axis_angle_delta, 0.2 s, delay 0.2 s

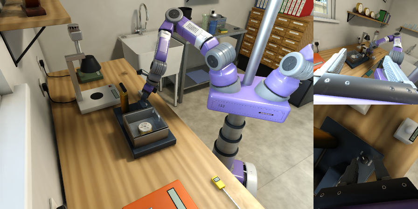R 150 -539 92, -2 -36 -93, -100 5 0, 40. L 383 108 484, -16 -99 -7, -98 15 9, 94. Camera 990 -216 739, -76 -23 -61, -29 96 1

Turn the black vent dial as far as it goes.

right position: -1.7 1.9 7.6; rotation: -0.96 0.28 0.03 1.2; gripper: 8.0
left position: 0.0 0.0 0.0
